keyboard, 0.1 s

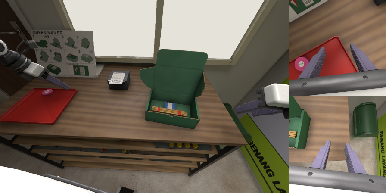R 365 308 232, 9 89 44, 98 0 -21, 40. L -447 365 449, 18 91 37, 91 -1 -41, 70. Base. Camera 460, 0 71 71, 100 0 0

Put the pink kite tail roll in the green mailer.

L> a29 f3 w8 q3
